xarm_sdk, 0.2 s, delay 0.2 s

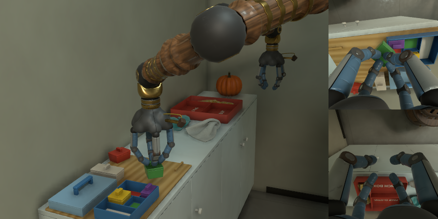R 372 -529 948, 0 0 -100, 70 71 0, 51, tips 0 -35 179, 35 0 179, 0 35 179, -35 0 179. L 577 382 894, 1 0 -100, -63 77 -1, 6, tips 0 13 178, 20 0 178, 0 -13 179, -22 0 178. Base. Camera 59 1326 1391, 43 -86 -29, -90 -44 -4
right.set_servo_cartesian([372.0, -529.3, 947.5, -179.9, 0.1, 135.2])
right.set_gripper_position(221)
right.move_thumb(0.0, -35.0, 178.6)
right.move_index(34.8, 0.5, 178.7)
right.move_middle(0.2, 35.4, 178.9)
right.move_ring(-34.9, -0.1, 179.1)
left.set_servo_cartesian([577.2, 381.8, 893.6, -179.7, 0.2, -140.6])
left.set_gripper_position(28)
left.move_thumb(0.0, 12.6, 178.0)
left.move_index(20.3, -0.1, 177.8)
left.move_middle(-0.2, -13.4, 178.9)
left.move_ring(-21.8, 0.1, 178.2)
base.move(0.0, 0.0, 0.0)

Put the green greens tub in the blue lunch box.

right.set_servo_cartesian([372.0, -529.2, 947.5, -180.0, 0.0, 135.2])
right.set_gripper_position(222)
right.move_thumb(0.0, -35.1, 178.6)
right.move_index(34.7, 0.5, 178.7)
right.move_middle(0.2, 35.9, 179.3)
right.move_ring(-34.8, 0.0, 179.1)
left.set_servo_cartesian([579.7, 415.2, 894.2, -180.1, 0.1, -124.6])
left.set_gripper_position(0)
left.move_thumb(0.0, 1.3, 171.6)
left.move_index(4.7, -0.2, 169.5)
left.move_middle(-0.2, 4.2, 168.1)
left.move_ring(-6.1, 0.1, 169.9)
base.move(-0.1, 0.0, 0.0)
